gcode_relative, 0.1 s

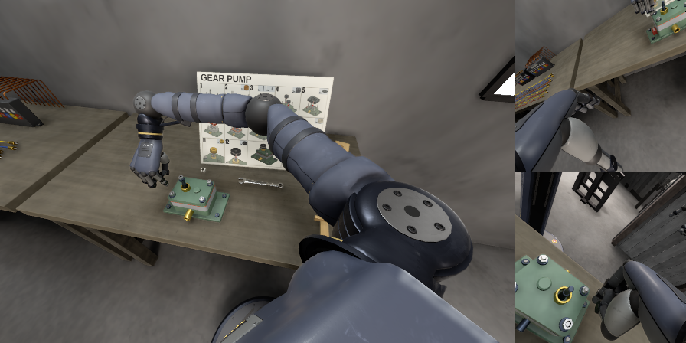R 554 -72 985, 0 0 -100, -66 75 0, 0, tips 21 44 80, 18 48 125, 6 43 74, -10 40 66, -22 38 59. L 400 399 1093, 0 0 -100, -87 50 0, 96, tips 15 12 123, 21 -106 124, 4 -106 125, -13 -107 122, -28 -104 102. Base. Head -42 48. Camera 109 -52 1418, 50 -45 -74, -67 -74 0

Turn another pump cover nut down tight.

T1 G91 G1 X7.2 Y-8.0 Z1.5 A0.0 B0.0 C-3.4 S0.0
